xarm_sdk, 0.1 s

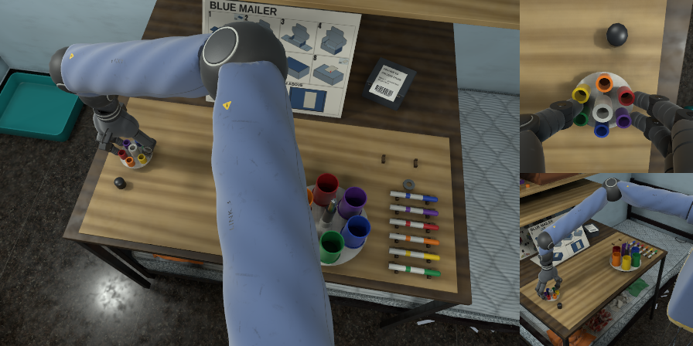R 824 164 835, 1 0 -100, 24 97 1, 64, tips 0 -43 176, 15 43 178, -15 43 178. Base. Camera 268 -207 1797, 44 1 -90, 0 -100 -1
arm.set_servo_cartesian([823.5, 163.6, 834.9, 179.7, 0.5, 166.0])
arm.set_gripper_position(356)
arm.move_thumb(0.0, -43.3, 176.3)
arm.move_index(15.2, 42.8, 178.2)
arm.move_middle(-15.2, 43.3, 177.8)
base.move(0.0, 0.0, 0.0)

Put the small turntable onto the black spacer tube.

arm.set_servo_cartesian([815.1, 143.3, 875.5, 179.7, 0.3, 165.5])
arm.set_gripper_position(273)
arm.move_thumb(0.0, -29.3, 173.6)
arm.move_index(15.2, 31.9, 176.1)
arm.move_middle(-15.2, 32.2, 176.0)
base.move(0.0, -0.1, 0.0)
